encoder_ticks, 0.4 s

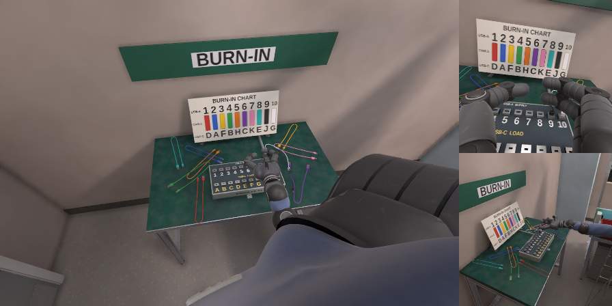R joints -31 5 14 125 14 -23 96, 548 -519 199, 87 -44 -25, -43 -90 6, 20, tips 0 -22 158, 15 21 160, -15 21 160. Torso joints 940. Base. Head -35 50. Camera 112 -49 952, 53 -37 -77, -57 -82 0
1698,2105,2213,3469,2207,1788,3142,20,0,-22,158,15,21,160,-15,21,160,940,0,0,2048,1651,2618

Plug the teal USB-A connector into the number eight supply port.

1743,2162,2162,3443,2111,1861,3194,20,0,-22,158,15,21,160,-15,21,160,940,0,0,2048,1652,2617
